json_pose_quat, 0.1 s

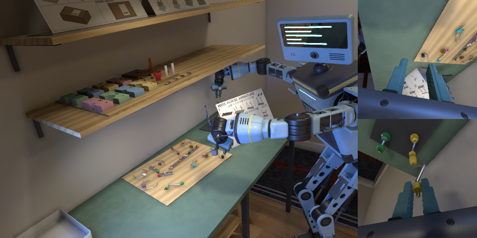R 493 -707 193, 4 -34 -94, 99 10 0, 15. L 639 134 215, -8 -53 -85, 75 -59 29, 32. Base. Camera 831 1293 916, 0 -92 -40, -99 6 -12
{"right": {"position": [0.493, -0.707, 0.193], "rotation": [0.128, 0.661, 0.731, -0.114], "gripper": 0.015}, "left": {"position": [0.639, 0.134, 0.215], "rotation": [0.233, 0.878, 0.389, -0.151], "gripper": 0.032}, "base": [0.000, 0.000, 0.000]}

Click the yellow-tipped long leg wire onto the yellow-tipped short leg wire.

{"right": {"position": [0.493, -0.707, 0.187], "gripper": 0.000}, "left": {"rotation": [0.234, 0.878, 0.389, -0.152]}}
